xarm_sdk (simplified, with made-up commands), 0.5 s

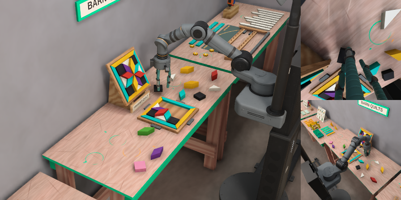R 663 60 52, 0 0 -100, 6 -100 0, 62. Base. Camera -423 1917 1377, 44 -70 -55, -85 -53 0
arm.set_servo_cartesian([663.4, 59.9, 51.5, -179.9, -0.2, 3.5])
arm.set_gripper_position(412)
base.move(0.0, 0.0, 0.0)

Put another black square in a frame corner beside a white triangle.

arm.set_servo_cartesian([634.9, 81.0, 83.7, -179.9, 0.0, -4.9])
arm.set_gripper_position(374)
